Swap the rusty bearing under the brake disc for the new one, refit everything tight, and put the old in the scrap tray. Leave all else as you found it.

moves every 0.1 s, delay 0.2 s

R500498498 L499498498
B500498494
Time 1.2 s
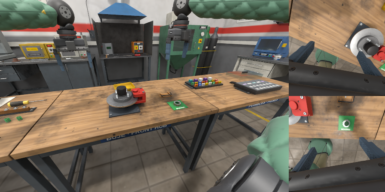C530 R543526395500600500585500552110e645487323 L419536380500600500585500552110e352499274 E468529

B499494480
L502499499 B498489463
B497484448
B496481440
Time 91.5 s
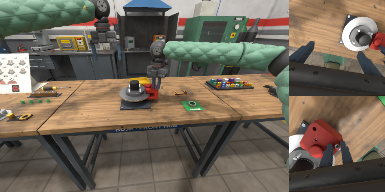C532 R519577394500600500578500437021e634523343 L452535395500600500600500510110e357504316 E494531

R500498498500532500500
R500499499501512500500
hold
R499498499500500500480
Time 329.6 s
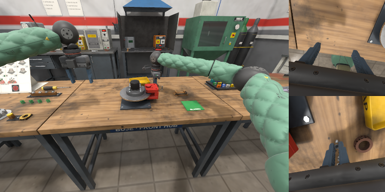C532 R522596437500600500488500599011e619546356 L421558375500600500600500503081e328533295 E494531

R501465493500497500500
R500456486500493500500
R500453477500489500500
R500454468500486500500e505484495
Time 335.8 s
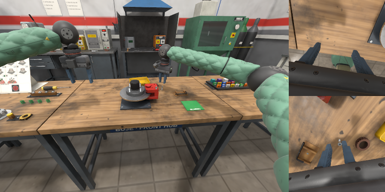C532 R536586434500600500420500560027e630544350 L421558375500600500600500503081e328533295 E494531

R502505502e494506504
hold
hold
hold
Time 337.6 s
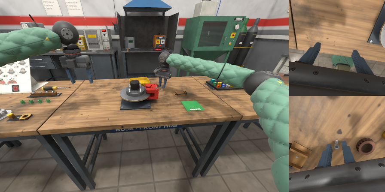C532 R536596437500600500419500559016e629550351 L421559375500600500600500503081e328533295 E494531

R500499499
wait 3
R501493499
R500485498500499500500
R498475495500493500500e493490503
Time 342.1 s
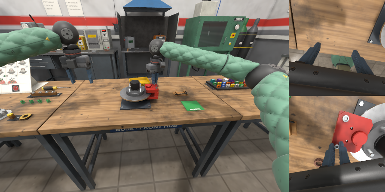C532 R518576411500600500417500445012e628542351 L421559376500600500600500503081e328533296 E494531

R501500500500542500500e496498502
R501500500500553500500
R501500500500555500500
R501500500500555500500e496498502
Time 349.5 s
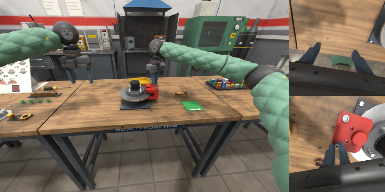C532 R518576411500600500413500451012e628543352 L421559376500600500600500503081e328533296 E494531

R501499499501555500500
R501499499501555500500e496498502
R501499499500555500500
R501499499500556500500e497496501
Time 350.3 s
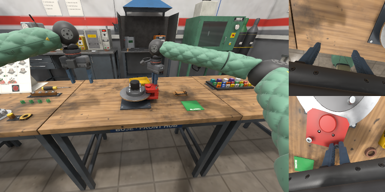C532 R518576411500600500452500588012e628538351 L421559376500600500600500503081e328533296 E494531

R501499500500555500500
R501499500500555500500e497496501
R501499500500556500500
R501499500501554500500e496494501
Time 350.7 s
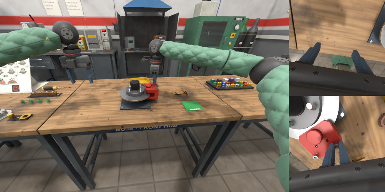C532 R518576411500600500530500595012e628535350 L421559376500600500600500503081e328533296 E494531

R501499500501555500500
R501499500501555500500e496495501
R501499500500554500500
R501499500500555500500e496494501
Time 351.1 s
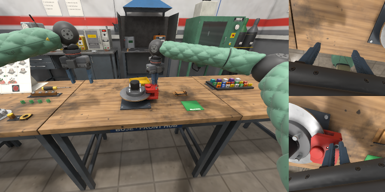C532 R518576411500600500590500543012e628532349 L421559376500600500600500503081e328533296 E494531

R501499500500556500500
R501499500501555500500e495493501
R501499500501555500500
R501499500501556500500e495493501
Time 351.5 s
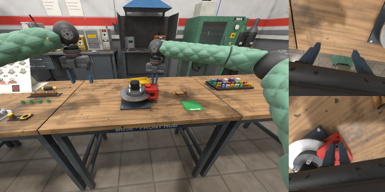C532 R518576411500600499594500465012e628529349 L421559376500600500600500503081e328533296 E494531

R501499500500555500500
R501499500500552500500e495493501
R501499500501533500500
hold
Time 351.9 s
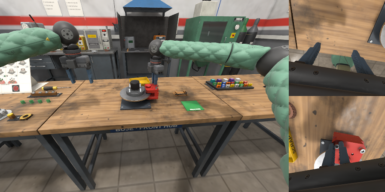C532 R518576411500600500540500408012e628525348 L421559376500600500600500503081e328533296 E494531

hold
hold
R501499500500500500510
R501499500500500500508
hold
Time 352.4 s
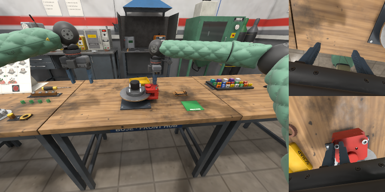C532 R518576411500600500511500401012e628523347 L421559376500600500600500503081e328533296 E494531

hold
R502498498501487500500
R502498498501466500500
R501499499500450500500e497512505
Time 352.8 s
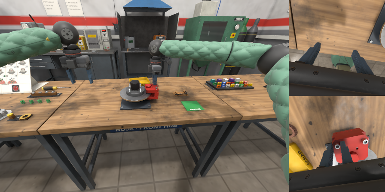C532 R518577411500600499511499401020e627523347 L421559376500600500600500503081e328533295 E494531

R501499499500446500500
R501499499500444500500e496512506
R501499499500444500500
R500498499500444500500e495511506
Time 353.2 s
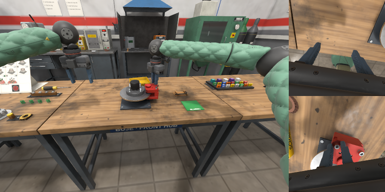C532 R518576411500600500566500425020e628526348 L421558376500600500600500503081e328533296 E494531

R501499499500445500500
R501498499500444500500e496511505
R501499499500444500500
R500498499500444500500e495510505
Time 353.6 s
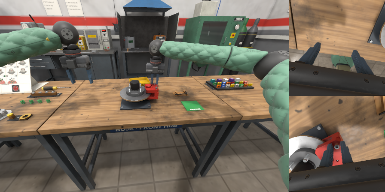C532 R518576411500600500600500496020e628530349 L421559376500600500600500503081e328533296 E494531

R501499499500444500500
R501498499500444500500e495509505
R501499499500444500500
R501499499500445500500
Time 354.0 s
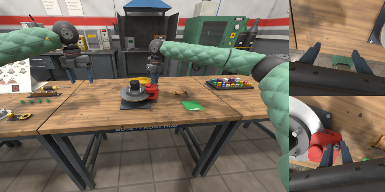C532 R518576411500600500572500569020e628533349 L421558376500600500600500503081e328533296 E494531

R501500499500445500500e495511505
R501498499501445500500
R501498499501445500500e495507504
R501499499500445500500
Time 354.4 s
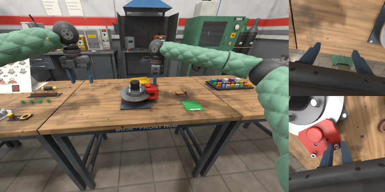C532 R518577411500600500500500600020e628537350 L421559376500600500600500503081e328533296 E494531

R501498499500444500500e495507504
R501499499500444500500
R501498499500445500500
R500499499500445500500e496510504
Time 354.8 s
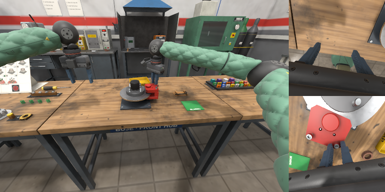C532 R518576411500600500427500569020e628539351 L421558376500600500600500503081e328533296 E494531

R501499499500445500500
R501499499501444500500e496505503
R501499499500444500500
R501498499500456500500
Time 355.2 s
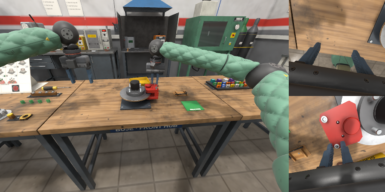C532 R518576411500600500400500496020e628542351 L421559376500600500600500503081e328533296 E494531

R501499499500478500500
hold
hold
R501499499500501501480
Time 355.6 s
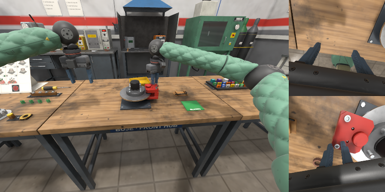C532 R518576411500600500420500440020e628543352 L421559376500600500600500503081e328533295 E494531

hold
R501499499500500500500
hold
R501499499500512500500
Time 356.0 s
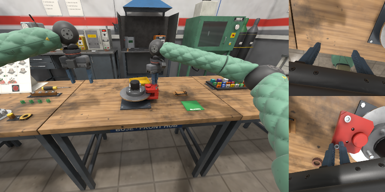C532 R518576411500600500420500440012e628544352 L421559376500600500600500503081e328533296 E494531

R501499499500534500500e496498502
R501499499500550500500
R501499499500554500500e497495501
R501499499500555500500
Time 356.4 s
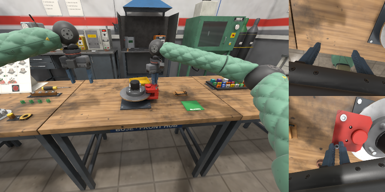C532 R518576411500600500409500459012e628543352 L421559376500600500600500503081e328533296 E494531

R501499499500555500500
R501499499500555500500e496498502
R501499499500555500500
R501499499500555500500e497496501
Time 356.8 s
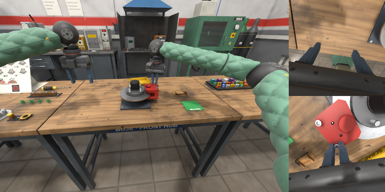C532 R518576411500600500407500536012e628541351 L421559376500600500600500503081e328533296 E494531

R501499499500557500500
R501499499500555500500e497496501
R501499499500555500500
R501499499500555500500e495496502
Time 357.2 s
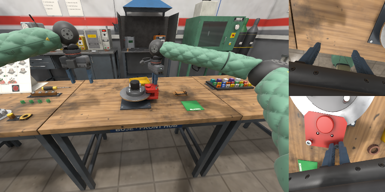C532 R518576411500600500462500592012e628538350 L421559376500600500600500503081e328533296 E494531

R501499500500555500500
R501499500500555500500e495495502
R501499500500554500500
R501499500500556500500e496494501
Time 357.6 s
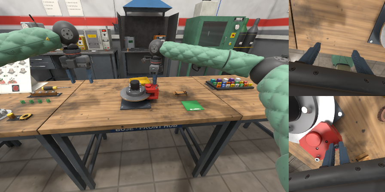C532 R518576411500600500541500591012e628535350 L421558376500600500600500503081e328533296 E494531

R501499500500555500500
R501499500501555500500
R501499500501555500500e496495501
R501499500501555500500
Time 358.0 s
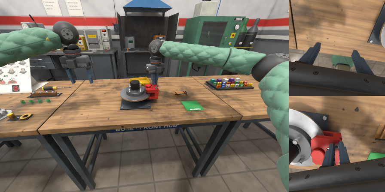C532 R518576411500600499594500534012e628532349 L421559376500600500600500503081e328533296 E494531

R501499500500555500500e496494501
R501499500500555500500
R501499500501555500500e497493500
R502499500501555500500
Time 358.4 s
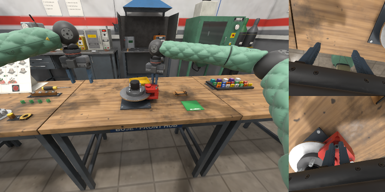C532 R518577411500600500590500456012e628528349 L421558376500600500600500503081e328533296 E494531

R502499500501555500500e494492501
R502499500500543500500
R502498500500521500500
R502498500500506500500
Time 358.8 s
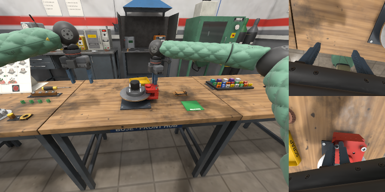C532 R518577411500600500530500405012e628524348 L421559376500600500600500503081e328533296 E494531

hold
hold
R502498500501500500510
R502498500501500500508
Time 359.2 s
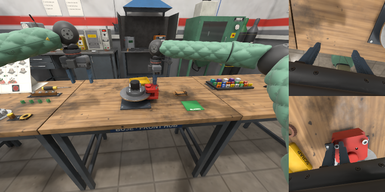C532 R518577411500600500511500401012e628523347 L421559376500600500600500503081e328533296 E494531

hold
R501499499
R500499498500487500500
R500499499500466500500e496509505
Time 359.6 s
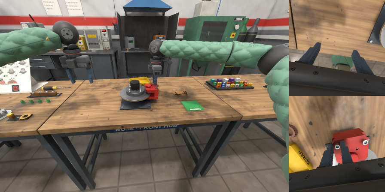C532 R518577411500600500511500401020e628523347 L421559376500600500600500503081e328533296 E494531

R501498499500451500500
R501498499500446500500e496512506
R501499499500445500500
R501499499500445500500e495511506
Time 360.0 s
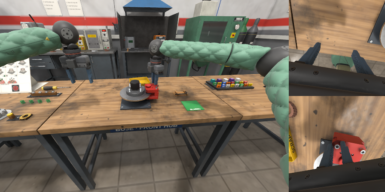C532 R518576411500600500559500419020e628525348 L421558376500600500600500503081e328533296 E494531

R501499499500444500500
R501499499500445500500
R501499499500445500500e496511505
R501498499500445500500
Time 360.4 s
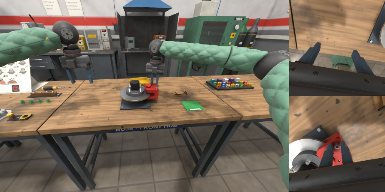C532 R518577411500600500599500487020e628529349 L421559376500600500600500503081e328533296 E494531

R501498499500445500500e495509505
R501499499500445500500
R501499499500444500500e497510504
R501499499500446500500
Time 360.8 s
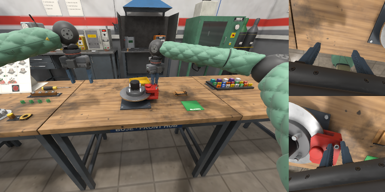C532 R518577411500600500578500563020e628533349 L421559376500600500600500503081e328533296 E494531

R501499499500445500500e496509504
R501499499500444500500
R501498499500445500500e496509504
R501498499500446500500
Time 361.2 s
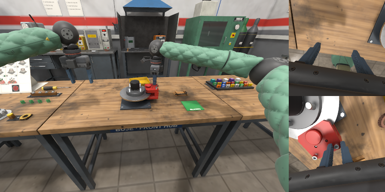C532 R518577411500600500509500600020e628536350 L421559376500600500600500503081e328533296 E494531

R500499499501445500500e496509504
R500499499500444500500
R501498499500445500500e495507504
R501499499500446500500
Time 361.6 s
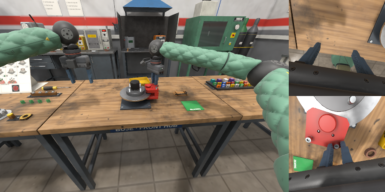C532 R518577411500600500434500575020e628539351 L421559376500600500600500503081e328533296 E494531

R501499498500444501500
R501499498500443500500e495508504
R502499499500445500500
R501498499500446500500
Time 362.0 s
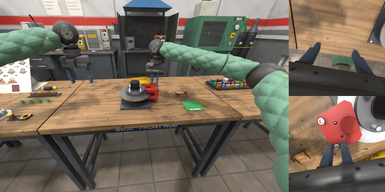C532 R518577411500600500400500505020e628541351 L421559376500600500600500503081e328533296 E494531

R501499499500458500500e497508503
R501499499500479500500
hold
R501499499
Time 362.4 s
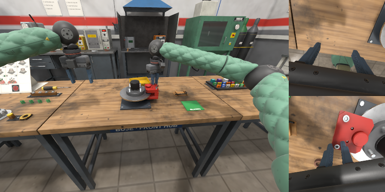C532 R518577411500600500419500442020e628544352 L421559376500600500600500503081e328533295 E494531

R501498499500500501480
hold
R501499499
hold
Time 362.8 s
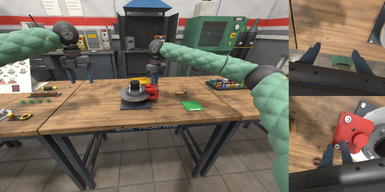C532 R518577411500600500420500440016e628544352 L421559376500600500600500503081e328533295 E494531

hold
hold
R501499500500512500500
R501499500500534500500e496498502
R501499500500549500500
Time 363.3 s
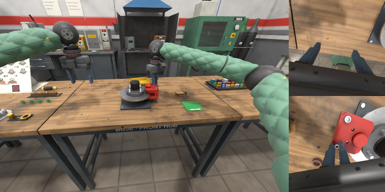C532 R518577411500600500419499441012e628544352 L421559376500600500600500503081e328533296 E494531

R501499500501555500500
R501499500501556499500e497496501
R501499500500556500500
R501499500500556500500e495495502
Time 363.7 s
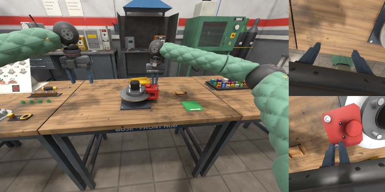C532 R518577411500600500400500507012e628543351 L421559376500600500600500503081e328533296 E494531

R501499500500556500500
R501499500500557500500e495495502
R501499500500555500500
R501499500500555500500
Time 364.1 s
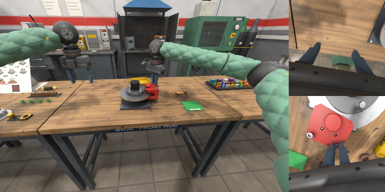C532 R518577411500600500436500577012e628539351 L421559376500600500600500503081e328533296 E494531

R502499500500555500500e495495502
R502499500500556500500
R501499500500556499500
R501499500500557499500e495495502
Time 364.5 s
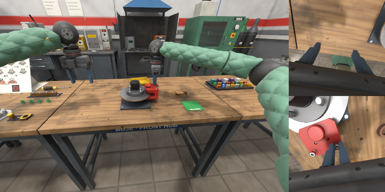C532 R518577411499600500510500600012e628537350 L421559376500600500600500503081e328533296 E494531

R501499499500555500500
R501499499501556500500e498495500
R502499499501556500500
R501499499500555500500e496494501
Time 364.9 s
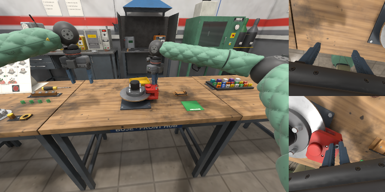C532 R518577411500600500579500561012e628534350 L421559376500600500600500503081e328533296 E494531

R501499499500555500500
R501499499500556500500e494494502
R501499499500555500500
R501499499500555500500e495493501
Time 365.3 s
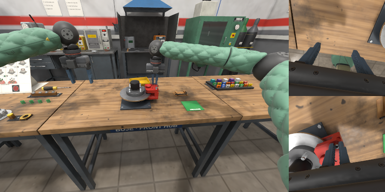C532 R518577411500600500599500485012e628531349 L421559376500600500600500503081e328533296 E494531

R501499499500556500500
R501499499500556500500
R501499499500555500500e495493501
R501499499500543500500
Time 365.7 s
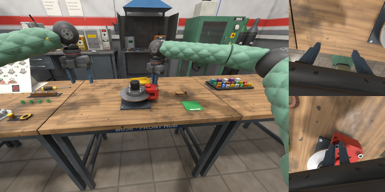C532 R518577411500600500557500418012e628527348 L421559376500600500600500503081e328533296 E494531

R501499499500522500500
hold
hold
hold
